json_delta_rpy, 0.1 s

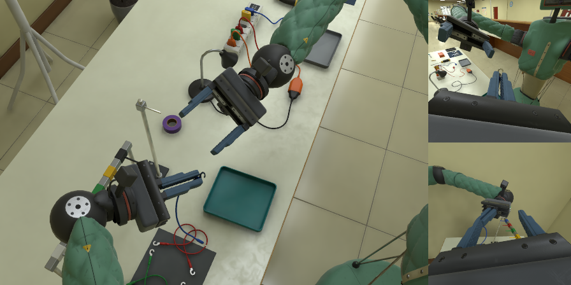R 674 14 445, 42 91 0, 79 -36 50, 79. L 666 90 395, -69 -69 -23, -65 73 -21, 6. Camera 527 398 1079, 16 -49 -86, -95 -31 0

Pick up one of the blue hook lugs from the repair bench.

{"right": {"position": {"x": -1.9, "y": 5.3, "z": -1.0}, "rotation": {"roll": 2.7, "pitch": 1.3, "yaw": -2.3}, "grip": 0.68}, "left": {"position": {"x": 13.4, "y": 4.0, "z": 18.8}, "rotation": {"roll": -2.1, "pitch": 1.6, "yaw": 0.2}}}
